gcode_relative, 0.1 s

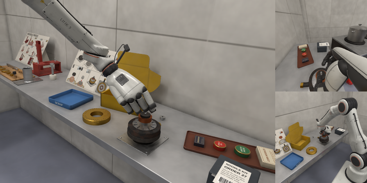R 625 -381 946, 51 -25 -82, -45 -89 -1, 26, tips 23 33 154, 24 100 156, 9 61 105, -14 57 94, -30 55 85. Camera -5 -717 1285, 80 49 -36, 54 -84 7

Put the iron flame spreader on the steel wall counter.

G91 G1 X0.0 Y0.0 Z0.0 A0.0 B0.0 C0.0 S26.1
